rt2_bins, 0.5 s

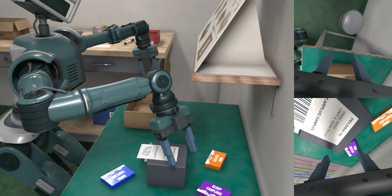R 489 -480 107, 31 -25 -92, 80 59 11, 70. L 443 188 126, 21 -4 -98, 96 -20 22, 50. Base. Camera 360 -1165 568, 5 92 -39, 100 -5 -1

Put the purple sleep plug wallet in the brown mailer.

0 159 111 91 131 139 153 93 128 128 128 128 128 128 139 128 128 128
